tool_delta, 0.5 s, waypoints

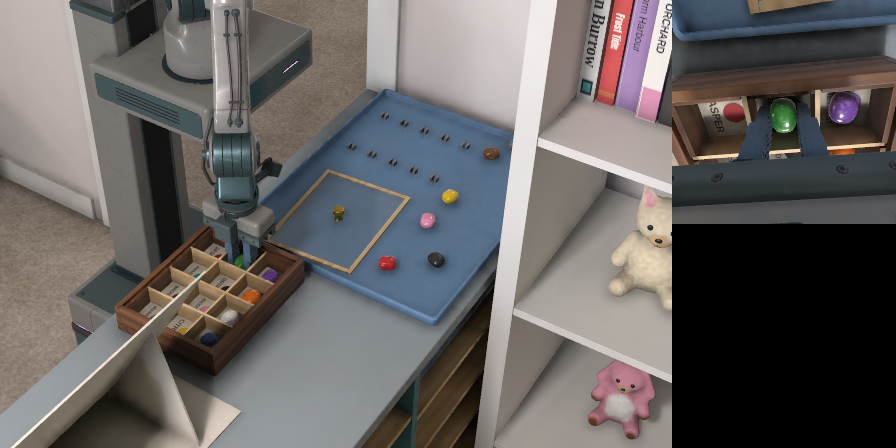R -157 1258 1364, 0 100 0, 84 0 -54, 22. Base. Camera 1291, 0 65 76, 100 0 0

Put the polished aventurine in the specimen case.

R500499505500500500515 B500500501
